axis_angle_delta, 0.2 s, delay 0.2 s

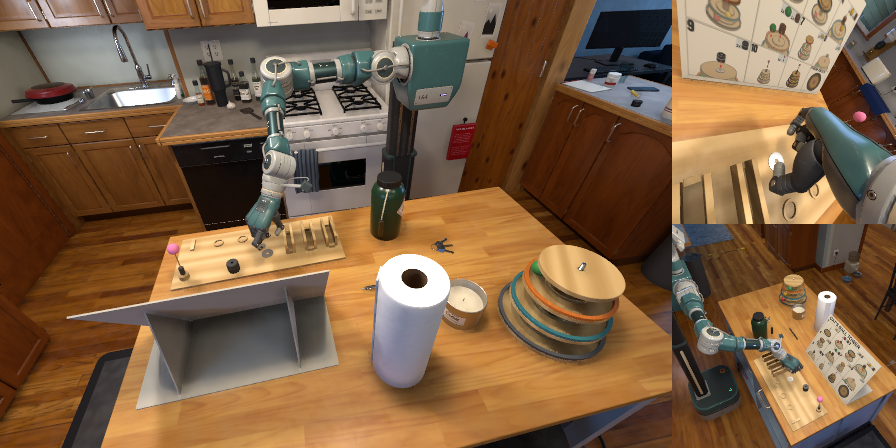R 442 -608 69, -2 -1 -100, 74 -67 0, 29, tips 16 16 107, 17 77 107, 6 44 74, -10 40 66, -21 39 59. Base. Camera 1121 -534 667, -76 14 -64, 21 98 -4

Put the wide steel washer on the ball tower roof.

position: -1.2 -1.6 -3.5; rotation: 0.26 -0.36 -0.89 4.4; gripper: 2.9; thumb: 0.0 0.0 0.0; middle: 0.1 0.0 0.0; ring: 0.0 0.0 0.0; little: 0.0 0.0 0.0
base: 0.0 0.0 0.0
